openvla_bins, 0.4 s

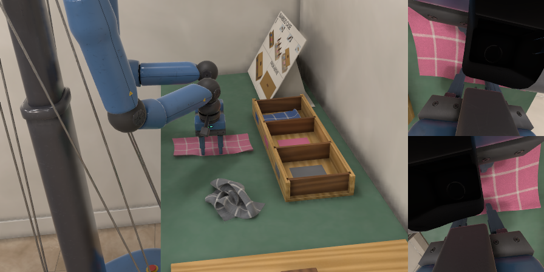R 26 44 1621, 6 81 58, 100 -6 -2, 46. L 24 -1 1702, 7 93 36, -100 7 3, 46. Base. Camera 825, -7 -88 -47

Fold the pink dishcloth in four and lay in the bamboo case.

128 129 129 128 128 128 71 129 129 129 128 128 128 38 128 128 128
